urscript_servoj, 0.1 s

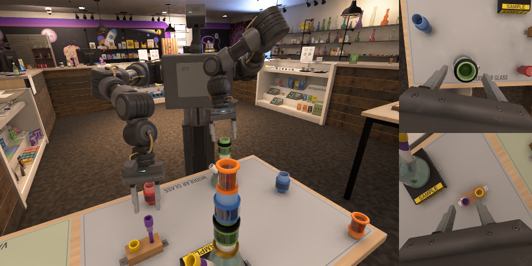R joints 92 16 -104 61 -63 -5 -51, 726 -186 150, 35 4 -94, 11 -99 0, 48. L joints 119 1 -114 131 -68 -4 48, 419 83 217, 30 7 -95, 21 -98 0, 80. Torso joints 764. Base. Camera 1200 -55 561, -92 4 -38, 6 100 -3
servoj([1.6096, 0.2863, -1.8083, 1.0624, -1.1066, -0.0861, -0.8874]) # right
rq_move(145) # right
servoj([2.0732, 0.0252, -1.9911, 2.2914, -1.1837, -0.0762, 0.8297]) # left
rq_move(69) # left
set_torso([0.764])
set_base([0.000, 0.000, 0.0000])

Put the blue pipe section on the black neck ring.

servoj([1.6098, 0.2856, -1.8082, 1.0632, -1.1073, -0.0869, -0.8861]) # right
servoj([2.1825, 0.0616, -1.9290, 2.3537, -1.1712, 0.0262, 0.8512]) # left
rq_move(76) # left
set_base([0.000, 0.000, -0.0001])
